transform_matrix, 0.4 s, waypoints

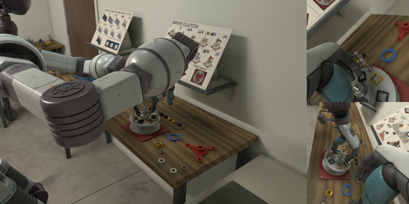R 559 -453 277, 0 0 -100, 49 87 0, 54, tips 22 21 153, 34 95 155, 9 95 154. L 596 -228 118, 0 1 -100, -94 34 0, 50, tips 22 -22 153, 34 -92 154, 9 -92 155. Base. Camera -63 -1185 702, 54 73 -42, 80 -60 0
right matrix: -0.870 0.493 0.002 0.559 0.493 0.870 -0.001 -0.453 -0.002 0.000 -1.000 0.277; gripper: 0.054; thumb: 0.022 0.021 0.153; index: 0.034 0.095 0.155; middle: 0.009 0.095 0.154
left matrix: -0.339 -0.941 0.004 0.596 -0.941 0.339 0.014 -0.228 -0.015 0.001 -1.000 0.118; gripper: 0.050; thumb: 0.022 -0.022 0.153; index: 0.034 -0.092 0.154; middle: 0.009 -0.092 0.155
base: 0.000 0.000 0.000

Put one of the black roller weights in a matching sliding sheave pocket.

right gripper: 0.055; index: 0.033 0.095 0.155; middle: 0.008 0.095 0.154
left matrix: -0.331 -0.943 0.004 0.597 -0.943 0.331 0.016 -0.229 -0.016 0.001 -1.000 0.189; gripper: 0.047; thumb: 0.021 -0.024 0.153
